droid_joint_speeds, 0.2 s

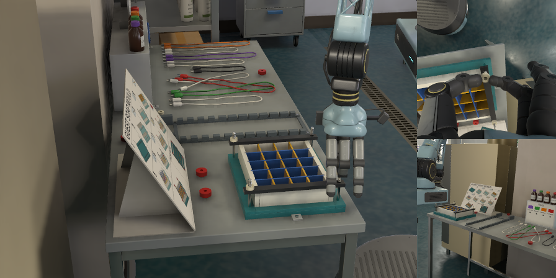R joints -41 39 16 119 -21 22 -17, 385 476 986, -1 6 -100, 0 100 6, 12, tips 0 -21 158, 30 95 176, 0 14 160, -30 95 176. Torso joints 663. Base. Camera 571 1829 1736, 9 -89 -44, -100 -9 -2

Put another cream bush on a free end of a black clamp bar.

[-0.01, 0.01, -0.01, 0.00, 0.00, -0.01, 0.01, 1.00, 0.000, 0.000, 0.000, 0.000, 0.000, 0.000, 0.000, 0.000, 0.000, 0.000, 0.000, 0.000, 0.000, 0.000, 0.000, 0.00]
